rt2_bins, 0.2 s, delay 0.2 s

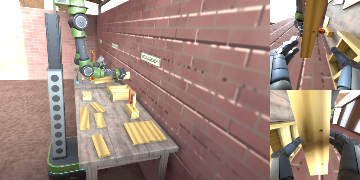R 455 81 275, -10 98 -14, -12 13 98, 68, tips 0 -43 145, 12 42 147, -12 42 146. L 426 228 252, 21 -98 -6, -5 5 -100, 90, tips 0 54 146, 12 -53 147, -12 -53 147. Base. Camera 13 -1671 745, 35 88 -31, 94 -34 8

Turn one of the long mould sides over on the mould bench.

0 130 130 127 130 129 126 147 128 128 128 128 128 128 128 128 128 129 125 128 128 126 128 74 128 128 128 128 128 128 128 128 128 128 128 128
